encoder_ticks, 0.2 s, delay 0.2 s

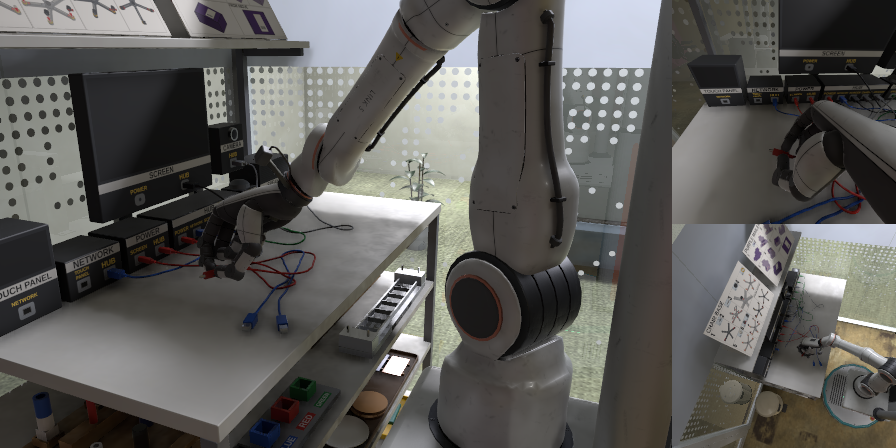R joints 31 -2 134 64 37 -67, 549 -94 49, 20 49 -85, 92 -38 0, 0, tips 25 53 153, 27 79 155, 9 62 95, -14 58 85, -30 57 76. Torso joints 442. Base. Camera -1 608 415, 40 -87 -30, -91 -42 -1
2401,2030,3569,2776,2468,1284,0,25,53,153,27,79,155,9,62,95,-14,58,85,-30,57,76,442,0,0,2048

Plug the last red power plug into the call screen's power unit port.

2328,2037,3466,2481,2324,1741,0,27,65,148,28,67,149,9,63,90,-14,60,80,-30,59,72,442,0,0,2048
